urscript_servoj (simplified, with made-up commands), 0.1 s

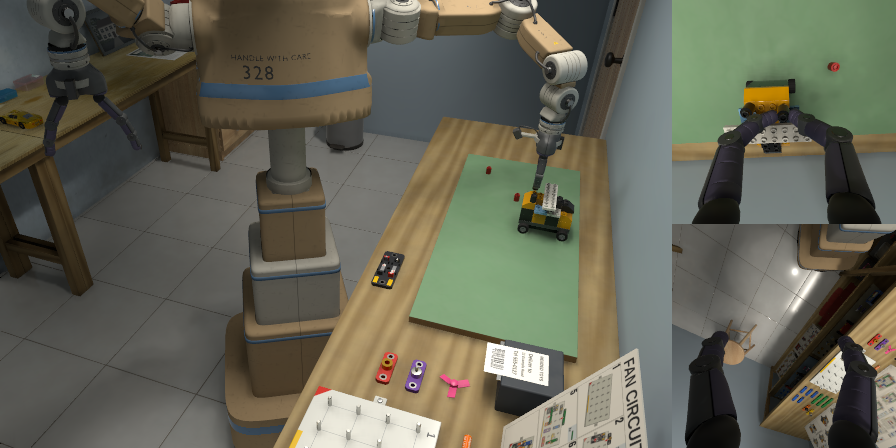R joints -37 147 45 86 -84 42 37, 403 -369 435, 0 0 -100, 0 100 0, 126, tips 0 -74 146, 0 74 147. L joints 76 97 -99 87 -67 3 50, 184 639 144, -1 -1 -100, -87 50 1, 10, tips 0 13 146, 0 -14 146. Torso joints 617. Base. Camera 1369 -84 892, -81 13 -57, 16 99 0
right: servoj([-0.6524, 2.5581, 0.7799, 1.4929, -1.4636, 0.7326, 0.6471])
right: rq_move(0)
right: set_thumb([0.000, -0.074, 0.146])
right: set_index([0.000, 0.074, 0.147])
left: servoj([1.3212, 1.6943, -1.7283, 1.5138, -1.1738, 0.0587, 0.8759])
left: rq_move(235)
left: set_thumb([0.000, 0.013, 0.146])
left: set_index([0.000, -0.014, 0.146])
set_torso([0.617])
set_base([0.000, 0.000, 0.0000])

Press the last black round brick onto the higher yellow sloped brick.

left: servoj([1.3130, 1.6917, -1.7395, 1.5099, -1.1537, 0.0611, 0.8759])
left: rq_move(255)
left: set_thumb([0.000, 0.000, 0.141])
left: set_index([0.000, 0.005, 0.138])
